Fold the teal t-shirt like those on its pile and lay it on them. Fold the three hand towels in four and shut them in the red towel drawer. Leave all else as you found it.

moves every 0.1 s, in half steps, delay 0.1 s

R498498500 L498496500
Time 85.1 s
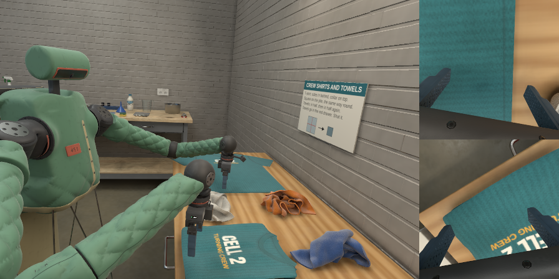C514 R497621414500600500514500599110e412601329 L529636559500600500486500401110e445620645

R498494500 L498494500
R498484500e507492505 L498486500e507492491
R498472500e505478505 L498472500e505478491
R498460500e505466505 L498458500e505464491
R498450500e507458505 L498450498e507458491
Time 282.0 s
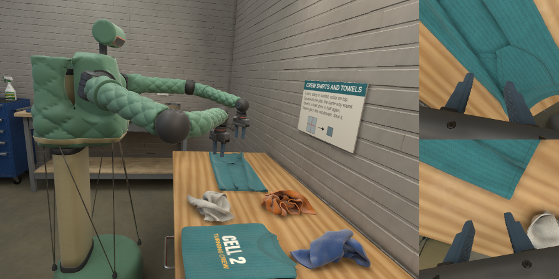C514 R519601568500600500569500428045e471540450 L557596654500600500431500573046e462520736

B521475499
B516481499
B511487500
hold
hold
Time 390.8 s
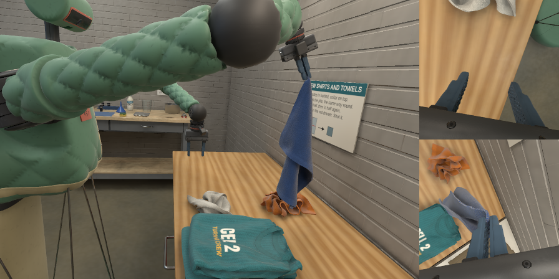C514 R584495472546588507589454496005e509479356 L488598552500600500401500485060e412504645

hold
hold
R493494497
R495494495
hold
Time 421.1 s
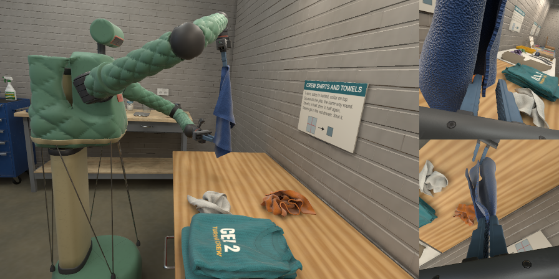C514 R519485590520598503521493598004e476470473 L512585590565503424424500435022e433571749

hold
hold
hold
hold
hold
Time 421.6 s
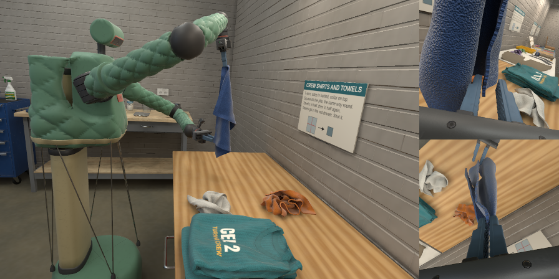C514 R519485590520598503521493598004e476470473 L512585590565503424424500435022e433571749

hold
hold
hold
hold
hold
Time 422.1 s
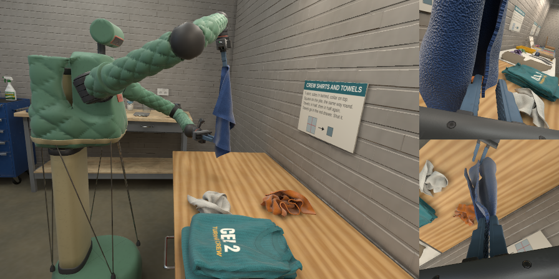C514 R519485590520598503521493598004e476470473 L512585590565503424424500435022e433571749

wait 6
L498498500500500500478
hold
hold
hold
hold
hold
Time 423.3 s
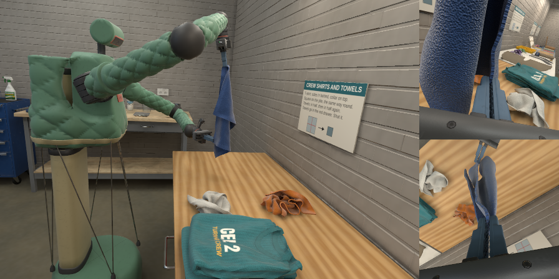C514 R519485590520598503521493598004e476470473 L512585590565504424424500435003e433571749

hold
hold
hold
hold
hold
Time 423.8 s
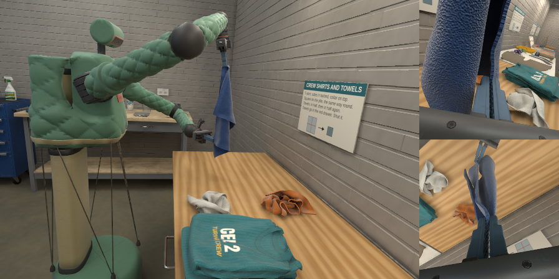C514 R519485590520598503521493598004e476470473 L512585590565504424424500435003e433571749

hold
hold
hold
hold
hold
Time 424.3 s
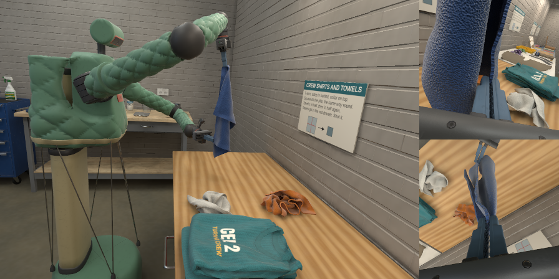C514 R519485590520598503521493598004e476470473 L512585590565504424424500435003e433571749

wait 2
R493500493502504502500 L492496511500514500500e494484515
R488504486503508504500 L483498523500528502500e482476529
R485506482505510505500 L479496534502534502500e467486536
R483504482505512505500 L475496534502534502500e454516530
R482504479505512507500 L476494538502534502500e445544521
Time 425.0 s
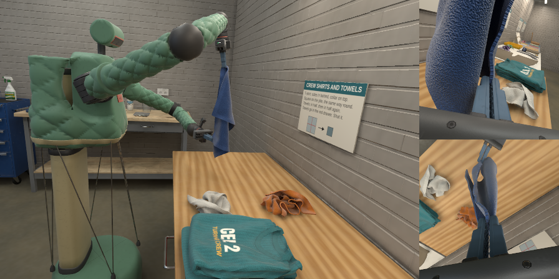C514 R518487588518598504525491596004e475472470 L510585594553504415415500447003e429567755

R480506479505514507500 L474492541502536500500e441558513
R480508477507516507500 L472490543504536499500e445556509
R480510475508516509500 L469484546504534501500
R477512473508516509500 L469484547513528504500
R477514471508518509500 L467482550521522505500
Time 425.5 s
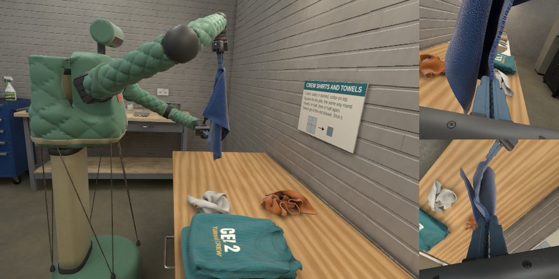C514 R513489582513599507538488592004e472475463 L503584605525508404403500475003e416574761

R473516472510520511500 L467478550527512504500
R473520472510520511500 L466478550529504503500e498394541
R471522472510520511500 L463478548527502504500e494394537
R472526474508520511500 L464478550527502506500
R472532474508520511500 L464478552529502505500
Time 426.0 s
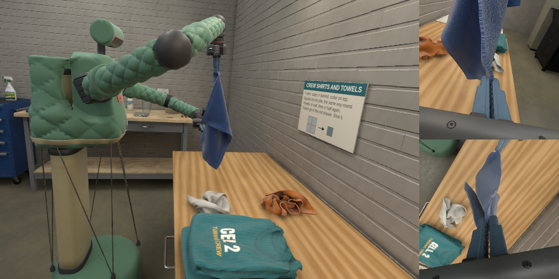C514 R507495575506599514555485582004e467480454 L495579618516529406401500484003e412550772

R472536476510520511500 L464480552529502503500
R472540476510522511500 L464480550529500503500
R468544477510522513500e476532463 L463480548527500506500e478436516
R468550477510522513500e474534462 L463480548527502506500
R468552479510522511500e474536464 L465482546529502505500
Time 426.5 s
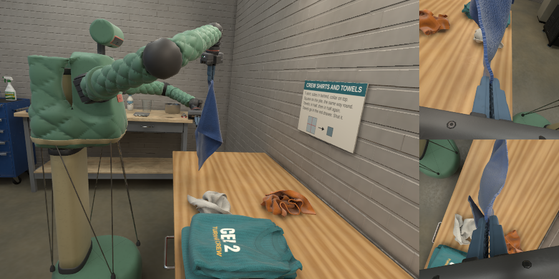C514 R500505569499598521571486569004e460488443 L485574632514552416401500484003e404528780

R469556483510522511500e474538464 L465484544529500503500
R469558483510522511500 L464486542527500504500
R469560485510522511500 L466488540527502506500
R470566487510522513500 L468486540529502505500
R470564489510520511500 L469486535529502503500
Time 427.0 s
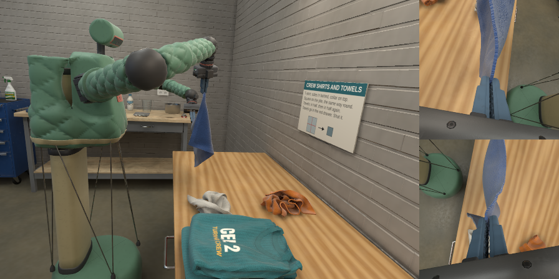C514 R492521564495595531584488552004e451497433 L477571644511572431401500484003e396517783

R470566491510520511500 L469488533529502503500
R470564493509518509500e472532474 L469490531527502506500
R470566493508518509500e474526480 L470490529527500506500
R471562495508518509500 L472490527527500506500
R473560496508516509500 L474490524529500503500
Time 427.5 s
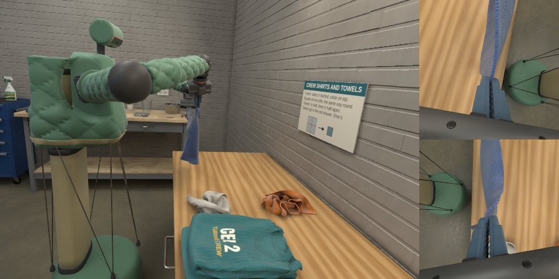C514 R485539562493592539593492536004e442506425 L469569653508587451401500484003e394510784

R476556500508514509500 L477490520529502503500e528466485
R478554500507516507500 L479490518529502505500
R478548500505514507500 L480488515527500506500
R478542500505512505500 L480488513527500504500
R478538503505512505500 L482486513529500503500
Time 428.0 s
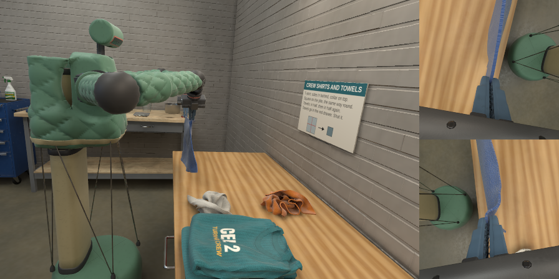C514 R480554562492588546597497522004e436513420 L464567658504596474401500484003e399502781

R482530503505510505500 L484486513527500504500
R488516502 L491490508517502503500
hold
hold
hold
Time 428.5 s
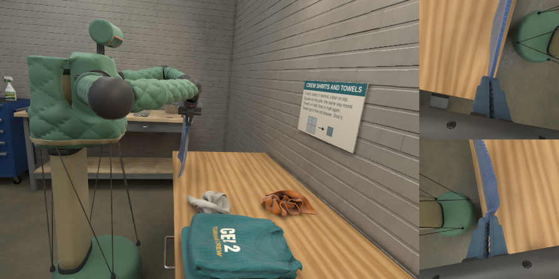C514 R476561562492586550599500516004e433516418 L461564660501600491401500484003e405497777

hold
hold
R498498502500502500500 L496498501
R499498506e513492508
Re513492508
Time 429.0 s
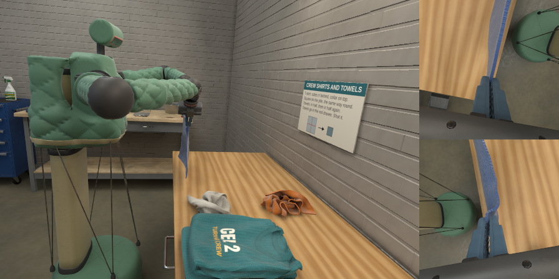C514 R476561562492587550599500516004e433516418 L461565660501600491401500484003e405497777

L496498503
hold
hold
hold
hold
